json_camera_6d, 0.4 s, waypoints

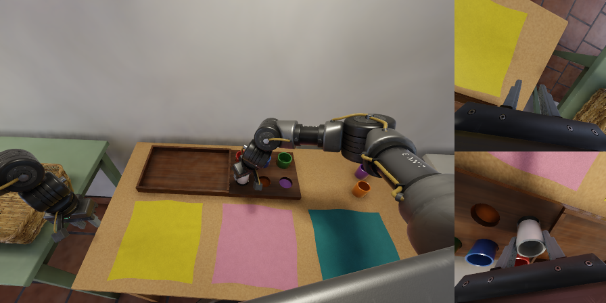R 62 91 831, -15 40 90, -88 36 -30, 49. L -438 230 661, 0 64 77, -99 10 -8, 35. Base. Head -12 50. Camera 1546, 0 -64 -77
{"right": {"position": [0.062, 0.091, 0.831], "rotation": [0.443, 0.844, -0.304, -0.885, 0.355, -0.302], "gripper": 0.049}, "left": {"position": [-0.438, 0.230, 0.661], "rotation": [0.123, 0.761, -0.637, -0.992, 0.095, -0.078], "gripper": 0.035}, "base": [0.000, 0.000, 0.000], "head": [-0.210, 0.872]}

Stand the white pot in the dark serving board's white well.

{"right": {"position": [0.062, 0.102, 0.843], "rotation": [0.442, 0.844, -0.304, -0.885, 0.355, -0.302], "gripper": 0.040}, "left": {"position": [-0.438, 0.230, 0.661], "rotation": [0.123, 0.761, -0.637, -0.992, 0.095, -0.078], "gripper": 0.035}, "base": [0.000, 0.000, 0.000], "head": [-0.210, 0.873]}
